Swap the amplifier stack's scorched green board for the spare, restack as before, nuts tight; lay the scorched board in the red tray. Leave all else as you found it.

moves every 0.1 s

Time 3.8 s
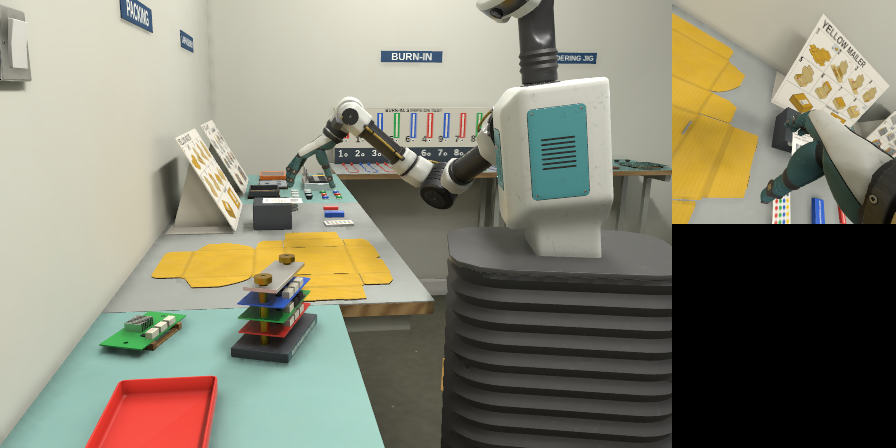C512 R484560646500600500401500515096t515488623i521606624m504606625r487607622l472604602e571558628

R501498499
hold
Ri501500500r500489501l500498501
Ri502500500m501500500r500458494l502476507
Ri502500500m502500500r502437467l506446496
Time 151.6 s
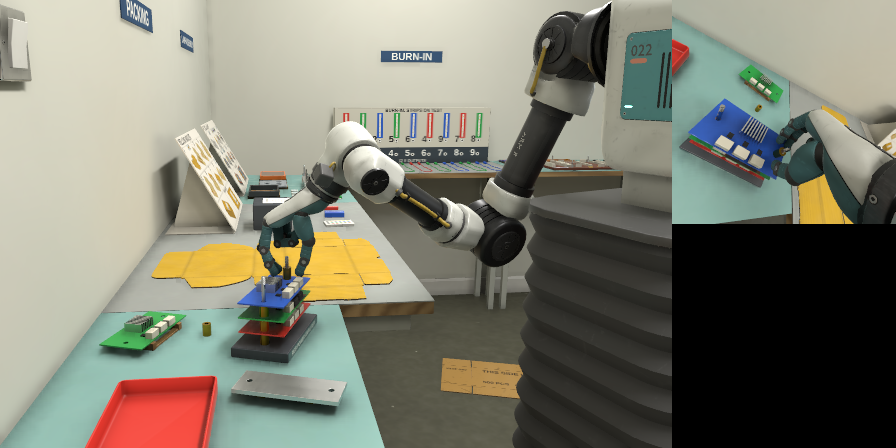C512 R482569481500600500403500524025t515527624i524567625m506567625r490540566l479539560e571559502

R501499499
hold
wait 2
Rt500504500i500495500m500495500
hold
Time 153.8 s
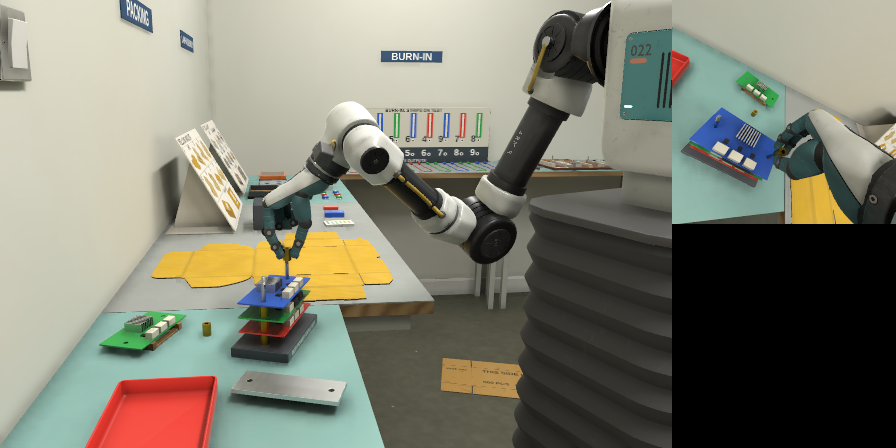C512 R482561481500600500403500524006t515535625i524556626m506555626r490541560l479540554e566557502

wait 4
R501499499
hold
hold
R501492499
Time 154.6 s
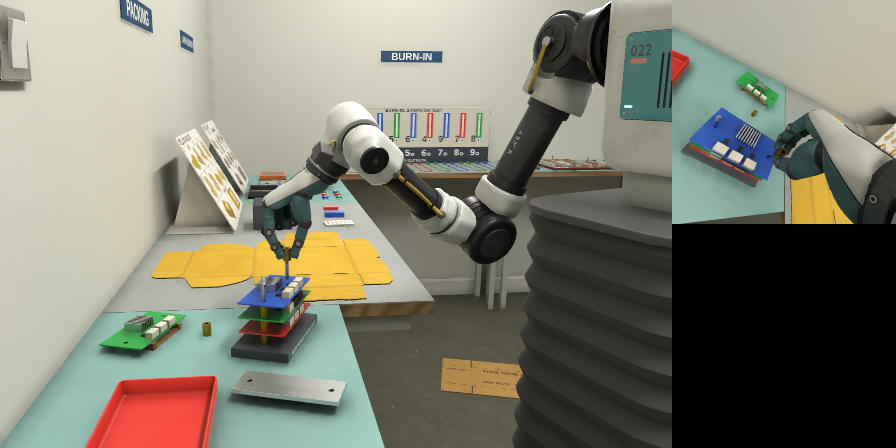C512 R482561481500600500403500524006t515535625i524556626m506556626r490541560l479540554e566557502

R500486501
R497483509
R493488520
R490500531
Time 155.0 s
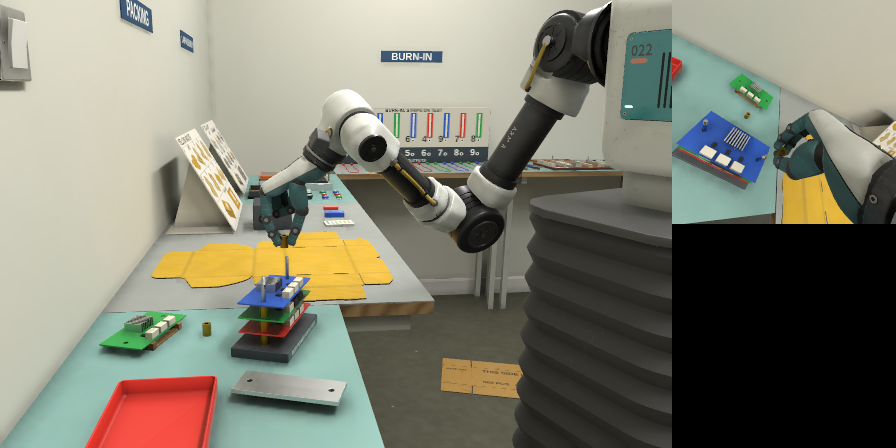C512 R480557486500600500403500524006t515535625i524556626m506556626r490541560l479540554e563554509

R489514534
R491530528
R494541518
R498547508t502506498r500501499
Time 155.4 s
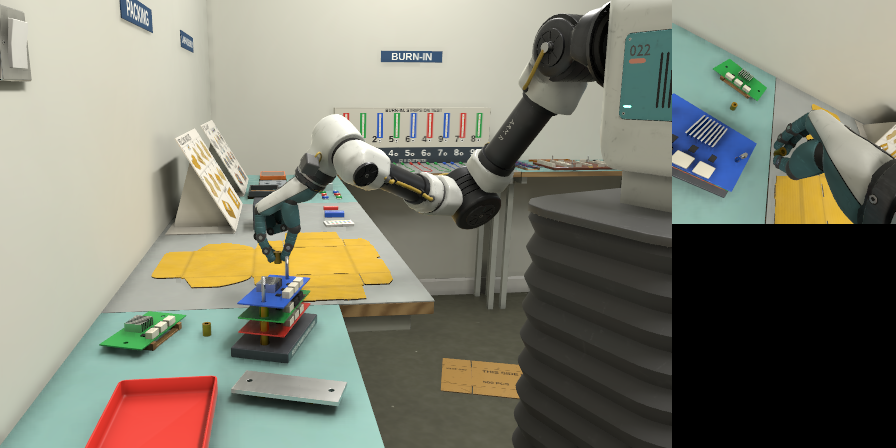C512 R476569496501600500403501524006t515535625i524556626m506556626r490541560l479540554e566547526

R499547504t502507498m500497499
R500542502t502506498r500501499
R500535501
R501527500t501505499
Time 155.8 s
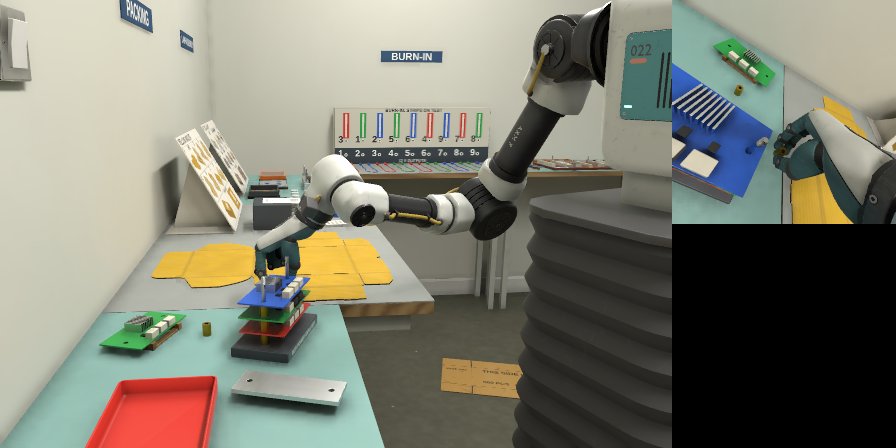C512 R476585497500600500403500524005t516535624i524556626m506556626r490542559l479541554e572552523

R501521499
R501514499
R501508499
R500503499
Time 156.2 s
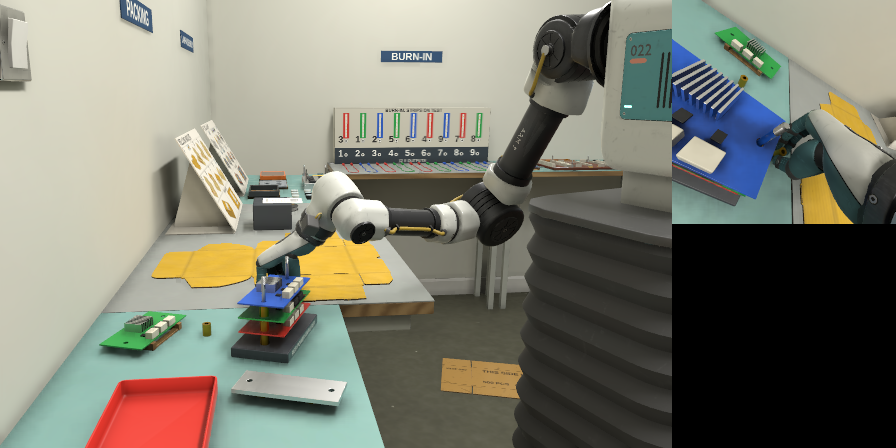C512 R476591497500600500403500524006t516535625i524556626m506555626r490542559l479541554e575554520

R500500499
hold
Rt501507498
Rt501508498i499496499
Rt501504499i499498499m500499499
Rt500499500i500500499m500499500
Rt500497500i500502500m500502500
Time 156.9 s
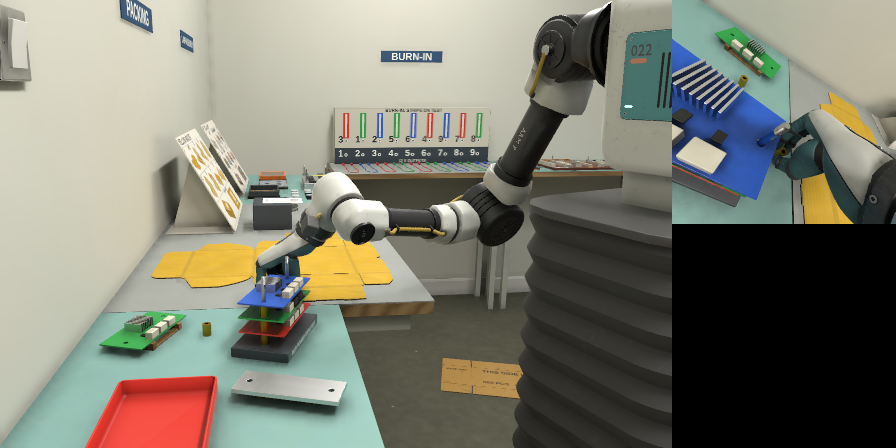C512 R476591497500600500403500524007t516534625i524557625m506556626r490542559l479541554e575554520

Rt500496500i500504500m500504500
Rt500490500i501511500m500513500r500500502l500500501
Rt500480500i500521500m500523500r500498503l500499503
Rt500472500i500529500m500526500r500498503l500499504
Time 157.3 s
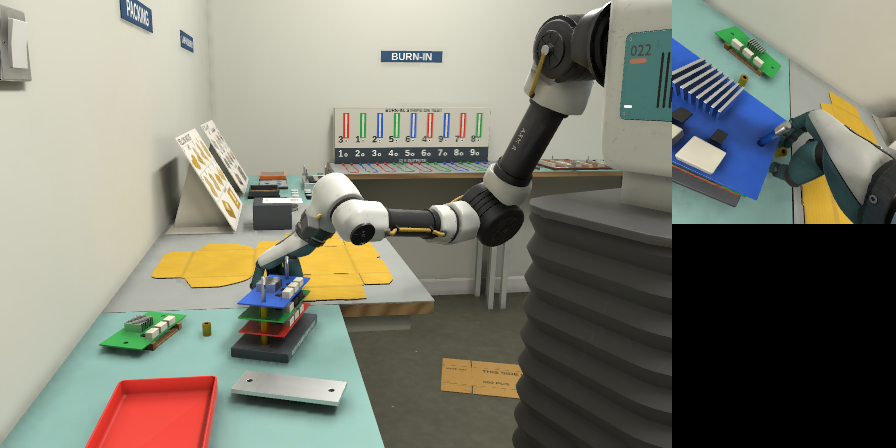C512 R476591497500600500403500524040t515519625i524574626m506574626r490540562l478540556e575554520

Rt500480500i499522500m500522500r500499503l501499504
Rm500512499
Rt500497499r500500502
Rr500500502l500500501
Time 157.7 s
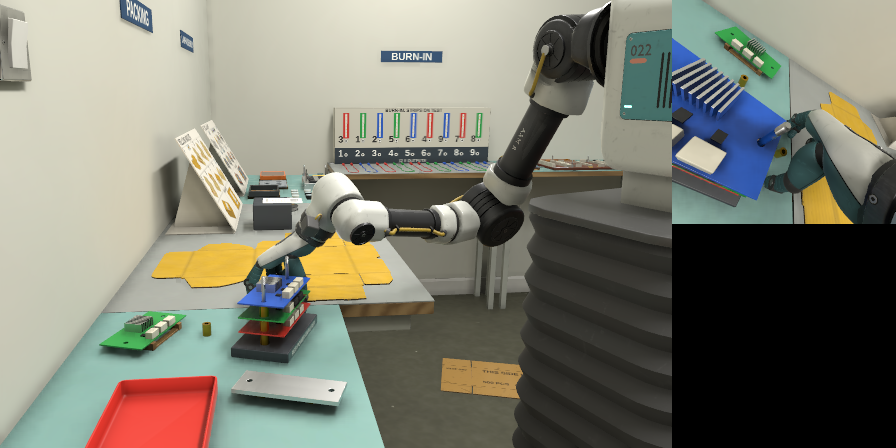C512 R476591497500600500403500524072t515504625i524590626m506590625r490540565l479539559e575554520

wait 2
R501498499
R501493499
R500485499
R500475499
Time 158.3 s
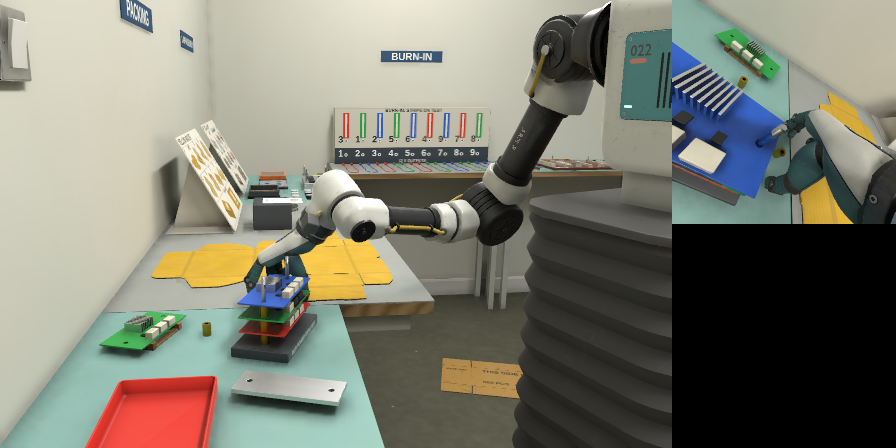C512 R476589497500600500403500524072t515503624i524590626m506591625r490540566l479539560e574553520

R500466498
R501457494500499501500
R501449488501499502500
R503450478
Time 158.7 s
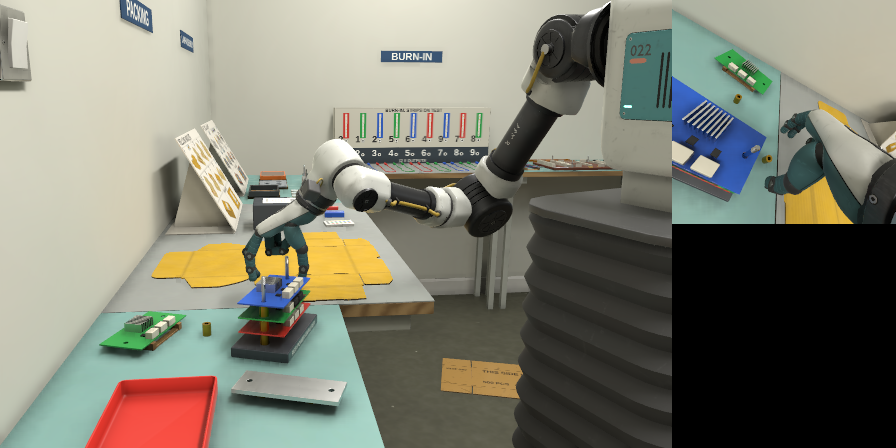C512 R476574495499600501403499523072t515503624i524590626m506591625r490540566l479539560e570550524

R504456465501500502500
R505471454
R505484447500500502500
R505496449
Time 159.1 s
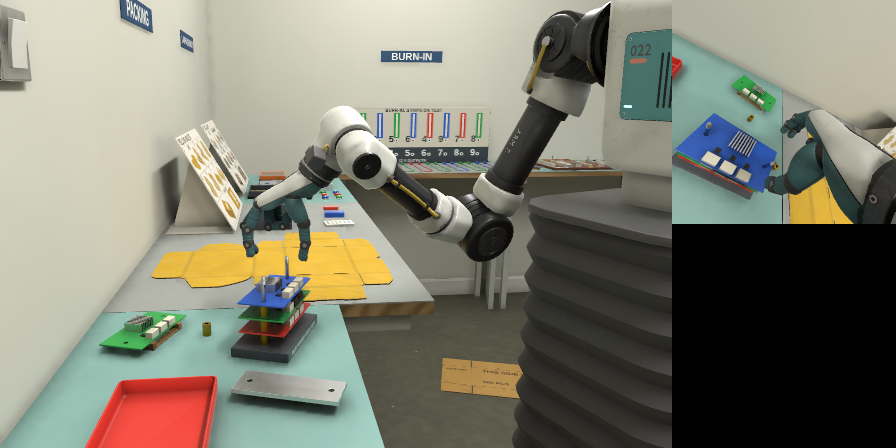C512 R478562479496600501403496523072t515503624i524590626m506591625r490540566l479539560e565558499

R505502457501500501500
R504502471501500501500
R503501487
hold
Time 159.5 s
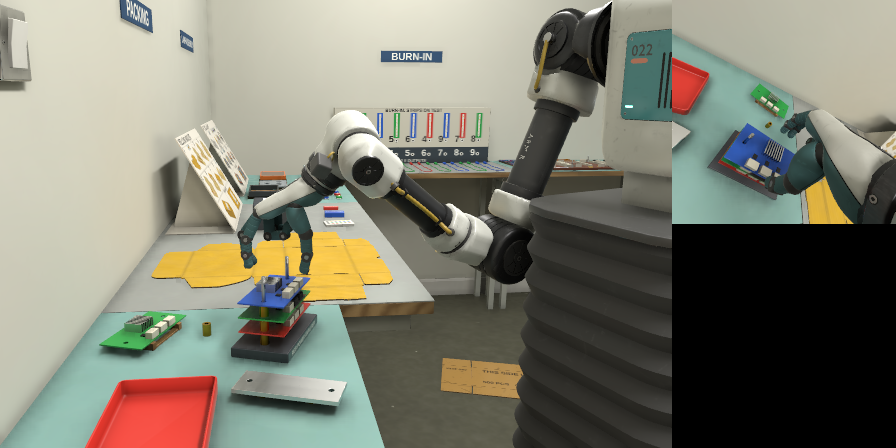C512 R479562467495600502403495523072t515503624i524590626m506591625r490540566l479539560e569560480

R501499500
hold
R501500499
R501508499
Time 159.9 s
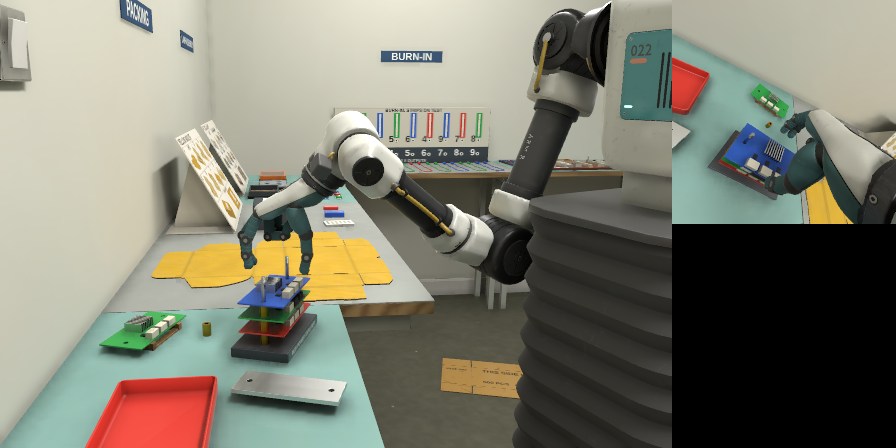C512 R479563467495600502403495523072t515503624i524590626m506591625r490540566l479539560e569560480

R502516500500500501500
R502518500
R502514500
R501507499
